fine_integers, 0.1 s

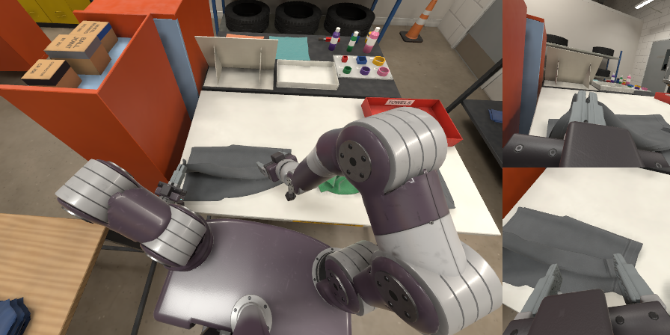R 391 23 202, 61 40 -69, 62 -78 9, 76. L 325 350 144, 96 -15 25, -15 -99 -1, 4. Base. Head 12 60. Camera 6 15 813, 49 10 -87, 20 -98 0
39111,2324,20159,-25577,-9556,-11499,7613,32523,34970,14427,18545,-1544,23893,370,0,0,0,2017,10490

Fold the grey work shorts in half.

38910,4545,20371,-25649,-11265,-10516,7913,32510,35004,14430,18537,-1553,23890,200,0,-2,1,1995,10485
